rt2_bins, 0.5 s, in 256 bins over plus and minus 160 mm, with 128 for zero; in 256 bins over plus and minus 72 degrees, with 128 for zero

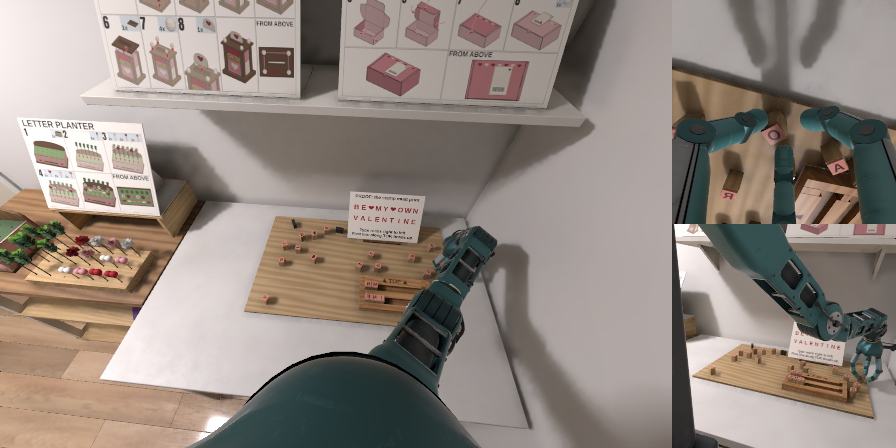R 573 -324 47, 0 0 -100, -97 24 0, 34, tips 0 -26 153, 22 13 152, -22 13 152. Base. Camera 107 7 785, 64 6 -76, 9 -100 0

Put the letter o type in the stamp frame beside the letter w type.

0 128 128 124 128 128 128 204 128 132 129 128 128 128 131 126 129 128 128 128
